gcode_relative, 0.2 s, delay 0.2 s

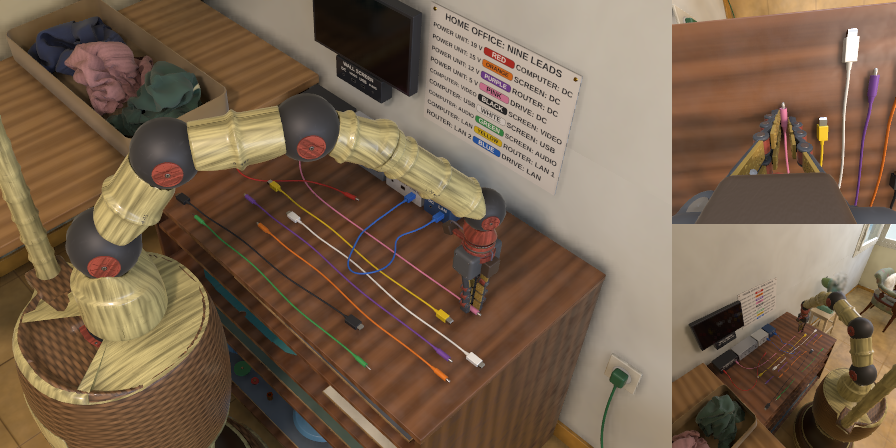R 624 -365 719, 0 0 -100, -100 5 0, 12. Base. Camera -301 -990 2063, 46 53 -71, 73 -68 -2

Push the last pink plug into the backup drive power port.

G91 G1 X0.0 Y0.0 Z0.0 A0.0 B0.0 C0.0 S8.1
